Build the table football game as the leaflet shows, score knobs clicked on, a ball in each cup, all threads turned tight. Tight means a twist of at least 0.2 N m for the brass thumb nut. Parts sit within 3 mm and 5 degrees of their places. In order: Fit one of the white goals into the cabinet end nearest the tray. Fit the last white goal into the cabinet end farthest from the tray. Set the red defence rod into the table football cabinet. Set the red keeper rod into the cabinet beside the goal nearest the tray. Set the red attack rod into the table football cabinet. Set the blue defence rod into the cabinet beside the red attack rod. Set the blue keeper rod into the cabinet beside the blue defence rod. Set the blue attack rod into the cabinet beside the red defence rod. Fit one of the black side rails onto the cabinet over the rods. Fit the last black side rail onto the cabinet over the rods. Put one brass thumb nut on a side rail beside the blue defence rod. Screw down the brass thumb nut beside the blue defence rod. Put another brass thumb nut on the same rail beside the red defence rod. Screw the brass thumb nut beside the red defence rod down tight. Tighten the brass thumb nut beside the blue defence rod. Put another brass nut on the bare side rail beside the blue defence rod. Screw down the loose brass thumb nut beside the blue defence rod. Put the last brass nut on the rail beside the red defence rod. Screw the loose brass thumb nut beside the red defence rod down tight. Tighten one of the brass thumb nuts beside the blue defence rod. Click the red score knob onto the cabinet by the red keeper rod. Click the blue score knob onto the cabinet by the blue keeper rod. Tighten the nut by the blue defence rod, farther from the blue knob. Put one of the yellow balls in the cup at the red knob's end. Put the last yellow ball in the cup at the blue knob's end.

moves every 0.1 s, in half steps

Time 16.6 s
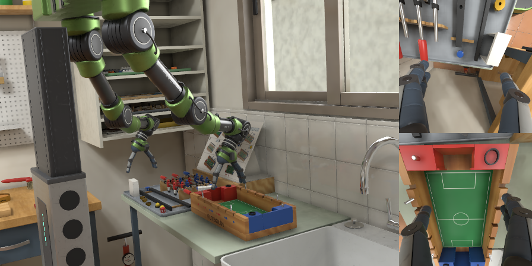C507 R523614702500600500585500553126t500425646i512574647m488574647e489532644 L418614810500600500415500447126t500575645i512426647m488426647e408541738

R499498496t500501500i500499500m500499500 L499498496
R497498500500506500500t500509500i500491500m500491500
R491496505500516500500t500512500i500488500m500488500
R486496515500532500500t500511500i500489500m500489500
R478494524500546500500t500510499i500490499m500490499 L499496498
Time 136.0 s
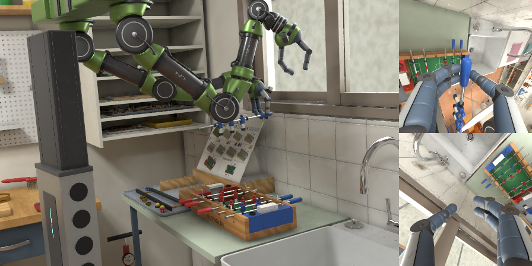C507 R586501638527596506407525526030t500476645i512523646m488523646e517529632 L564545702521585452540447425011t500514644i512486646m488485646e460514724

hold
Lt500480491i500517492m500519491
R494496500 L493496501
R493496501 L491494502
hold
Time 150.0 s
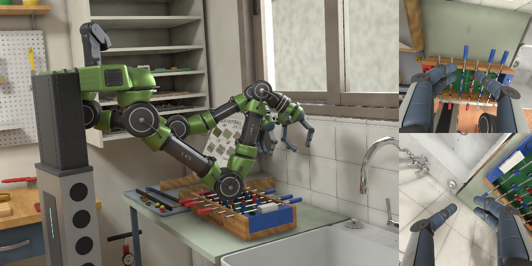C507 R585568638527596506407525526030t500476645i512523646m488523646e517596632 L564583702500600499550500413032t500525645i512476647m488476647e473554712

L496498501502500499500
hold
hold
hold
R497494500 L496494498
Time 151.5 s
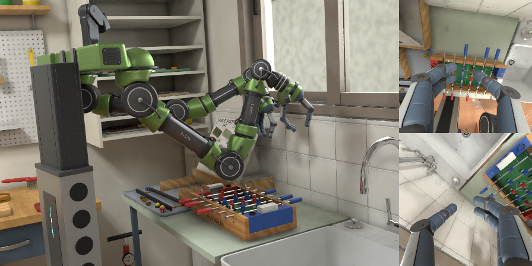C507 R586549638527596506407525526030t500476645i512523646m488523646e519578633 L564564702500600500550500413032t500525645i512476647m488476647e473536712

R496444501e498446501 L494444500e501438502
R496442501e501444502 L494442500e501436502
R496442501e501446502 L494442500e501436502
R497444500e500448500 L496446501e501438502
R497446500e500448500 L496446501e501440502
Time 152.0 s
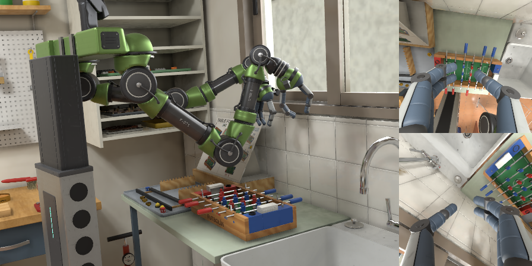C507 R585537638527596506407525526030t500476645i512523646m488523646e519566633 L564552702500600500550500413032t500525645i512476647m488476647e473524712

R497448500e500448500 L496448501e501440502
R494448500e498450501 L494448500e501440502
R494446500e498448501 L494446500e501440502
R496450501e496450501 L494450500e501442502
R496460501e493458501 L494460500e501448502
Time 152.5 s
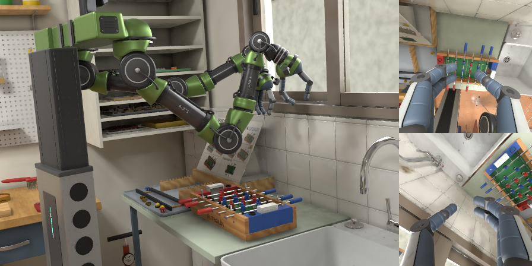C507 R585526638527596506407525526030t500476645i512523646m488523646e518555633 L564541702500600500550500413032t500525645i512476647m488476647e473513712

R496474501e493472501 L494474500e501462502
hold
L496494501
hold
R497496500
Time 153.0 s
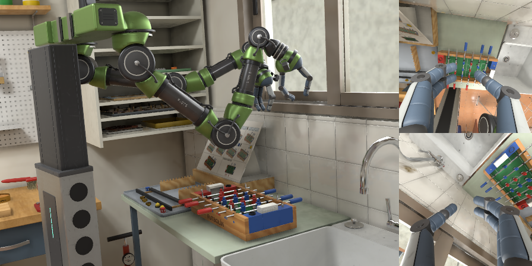C507 R585523638527596506407525526030t500476645i512523646m488523646e517552632 L564538702500600500550500413032t500525645i512476647m488476647e473509712

hold
hold
hold
hold
hold
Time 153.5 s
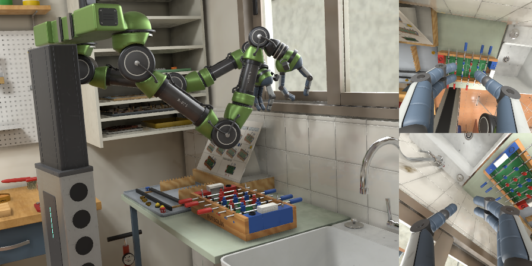C507 R585523638527596506407525526030t500476645i512523646m488523646e517551632 L564538702500600500550500413032t500525645i512476647m488476647e473509712

hold
hold
hold
hold
hold
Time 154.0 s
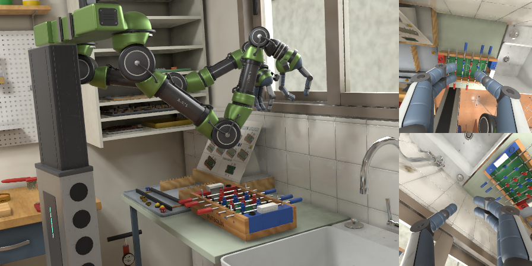C507 R585523638527596506407525526030t500476645i512523646m488523646e517551632 L564538702500600500550500413032t500525645i512476647m488476647e473509712

hold
hold
hold
hold
hold
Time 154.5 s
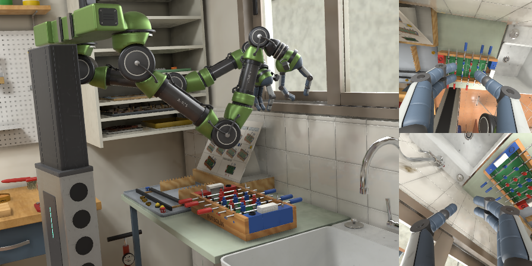C507 R585523638527596506407525526030t500476645i512523646m488523646e517551632 L564538702500600500550500413032t500525645i512476647m488476647e473509712

hold
hold
hold
hold
hold
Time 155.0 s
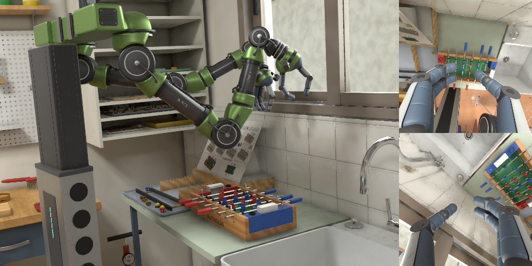C507 R585523638527596506407525526030t500476645i512523646m488523646e517551632 L564538702500600500550500413032t500525645i512476647m488476647e473509712

hold
hold
hold
R486504512500498500500 L482502507500496500500
R474514522498496501500 L466506516500490500500
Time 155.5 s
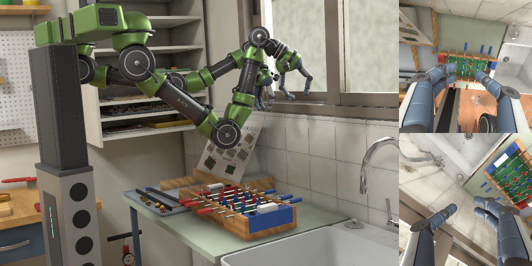C507 R585523638527596506406525525030t500476645i512523646m488523646e517552633 L564538702500600500550500413032t500525645i512476647m488476647e473510712

R456528540498494501500 L441514529500482500500
R440538556500492503500 L422518541500476500500
R425546572500490503500 L403524549500470500500
R416554580498486504500 L389526555500466500500
R413558582498486504500 L383528557498464501500
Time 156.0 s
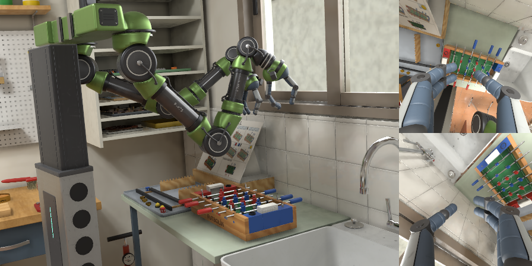C507 R573532650525597507405523519030t500476645i512523646m488523646e507560639 L548542710501600500565500424032t500525645i512476647m488476647e463533716

R411560584500486506500 L382528559498464501500
R411560584500486506500 L383530560500462503500
R411560584498486507500 L385530559501462502500
R414560584498486507500 L383530560501462502500
R414560584500486506500 L383530560502462499500
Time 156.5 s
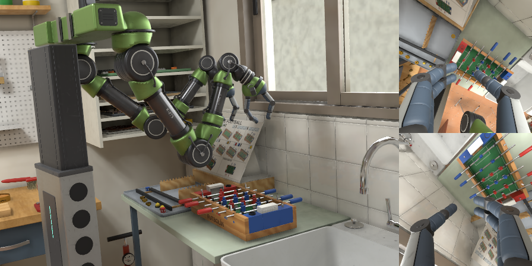C507 R554545668520598508402519509030t500476645i512523646m488523646e490569644 L524549723501600500583499445032t500525645i512476647m488476647e447553720

R412560585498484504500 L383530560500462497500
R411560584498484504500 L383530560500462494500
R411560584498486504500 L383530560502464496500
R411560584498486504500 L383530560502464496500
R414560584498486504500 L385530559502464499500
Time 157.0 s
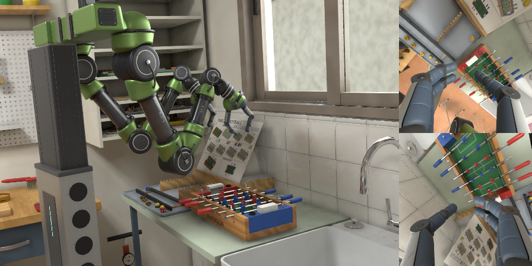C507 R536559687517598508401517498030t500476645i512523646m488523646e473576645 L499555736505600501595496470032t500525645i512476647m488476647e428568723

R414560584498486507500 L386530558500462500500
R414560584498486507500 L386528558500462500500
R414560584500486506500 L386528558500462500500
R413560582498484504500 L386530558501462502500
R413560582498484504500 L385530556500464503500
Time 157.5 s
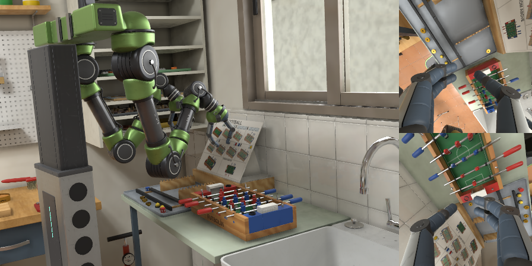C507 R517572705512599508402513487030t500476645i512523646m488523646e462578644 L474562749505600502600495498032t500525645i512476647m488476647e409577723

R413560582498486504500 L385530556500464503500
R414562584498486504500 L386530558500464503500
R415562583498486504500 L386530558498462504500
R415560583498484504500 L386528558497462505500
R415560583498484504500 L388528556497462505500
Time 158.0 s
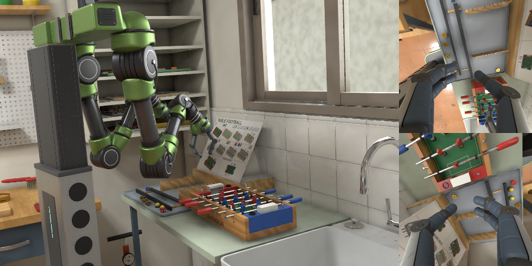C507 R499586724509599506403510476030t500476645i512523646m488523646e456578646 L449569762503600502597497526032t500525645i512476647m488476647e393581718

R413560582497486505500 L389528558497462505500
R413560582497486505500 L388530556497462505500
R414560581498486504500 L386530558498464504500
R415560583498484504500 L386530558500464503500
R414560581498486504500 L386528558501464502500
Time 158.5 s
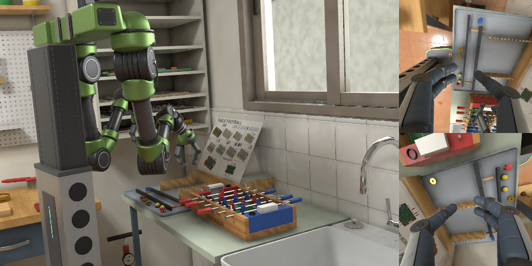C507 R480599742505600504407506465030t500476645i512523646m488523646e452576653 L425575775501600499586500551032t500525645i512476647m488476647e384582713

R415560583498486504500 L388530556501462502500
R416562580498486504500 L389528555501462502500
R417564579498486504500 L398526550501466502500
R417566579498486504500 L413522543501472502500
R419568577498486504500 L435516532501480502500
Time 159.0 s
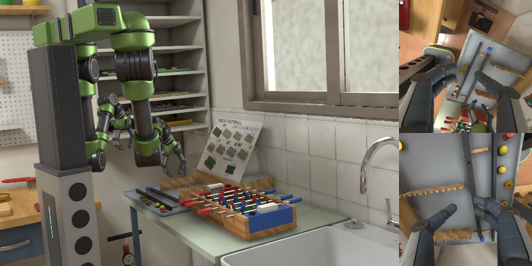C507 R462613760502600502411503455030t500476645i512523646m488523646e447570666 L402581787501600499569500572032t500525645i512476647m488476647e381582709

R423570573497486503500 L457510521501486502500
R434570564498488501500 L478504511
R446566551500490503500
R465554533
R482540516501496502500
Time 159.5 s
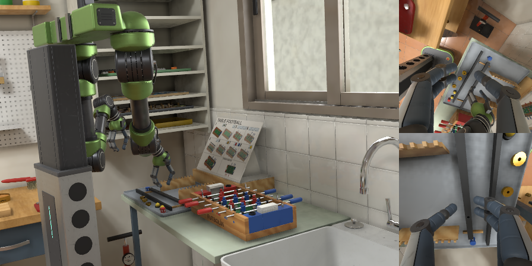C507 R448628774500600499415500448030t500476645i512523646m488523646e442561679 L397583790500600500565500576032t500525645i512476647m488476647e381582710

R493522504
R499510498 L499498496
hold
hold
hold
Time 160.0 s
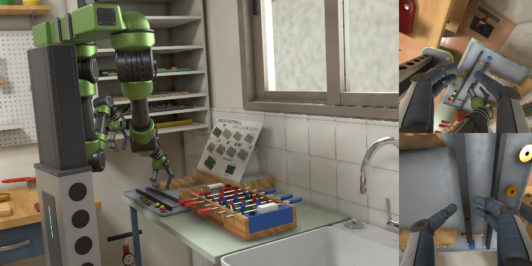C507 R447631774500600500415500447030t500476645i512523646m488523646e442559681 L397583790500600500565500576032t500525645i512476647m488476647e381582710

hold
hold
hold
hold
R502498496 L505498496
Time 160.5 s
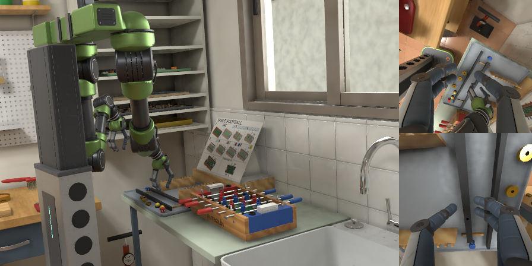C507 R447631775500600500415500447030t500476645i512523646m488523646e442559681 L397583790500600500565500576032t500525645i512476647m488476647e381582710

R503498495 L506500495
hold
hold
hold
hold
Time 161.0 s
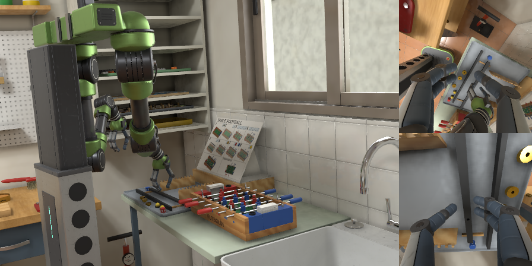C507 R448631774500600500415500447030t500476645i512523646m488523646e442560680 L397583789500600500565500576032t500525645i512476647m488476647e381582710

L500498497
hold
R500500497
R499508496
R499518496
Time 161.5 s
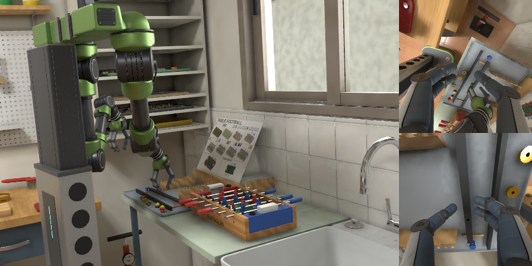C507 R448632774500600500415500447030t500476645i512523646m488523646e442560680 L398583790500600500565500576032t500525645i512476647m488476647e381582710

R497530497
R499536498
R499536498
R500528497
R499516496
